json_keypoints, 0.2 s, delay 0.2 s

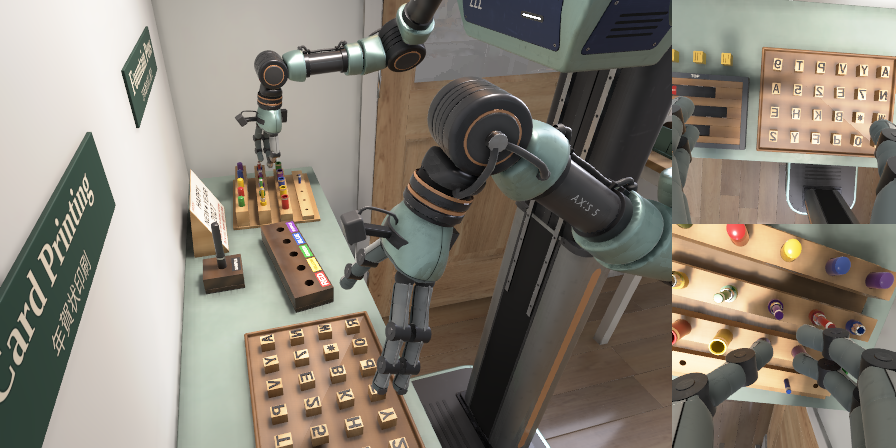R 422 -475 123, 11 -10 -99, 25 -96 12, 15, tips 0 -17 145, 12 17 147, -12 14 145. L 403 265 268, 37 0 -93, 0 -100 0, 126, tips 0 75 145, 12 -74 147, -12 -74 147. Base. Camera 527 577 625, -22 -80 -56, -96 27 0
{"right": {"points": [408.8, -463.1, 241.8, 417.1, -457.9, 120.9, 425.9, -491.9, 125.3], "thumb": [0.0, -16.9, 145.1], "index": [11.5, 17.3, 146.5], "middle": [-11.5, 13.9, 145.5]}, "left": {"points": [358.5, 265.4, 379.3, 402.8, 192.1, 268.0, 403.1, 338.2, 267.7], "thumb": [0.0, 75.1, 145.4], "index": [11.5, -74.1, 146.5], "middle": [-11.5, -74.1, 146.5]}, "base": [0.0, 0.0, 0.000]}

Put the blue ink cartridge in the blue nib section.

{"right": {"points": [336.4, -492.4, 236.6, 338.5, -485.7, 115.3, 348.0, -521.7, 119.3], "thumb": [0.0, -17.6, 145.1], "index": [11.5, 17.5, 147.0], "middle": [-11.5, 16.7, 146.6]}, "left": {"points": [357.6, 265.0, 379.7, 402.0, 191.6, 268.3, 402.3, 337.7, 268.1]}}
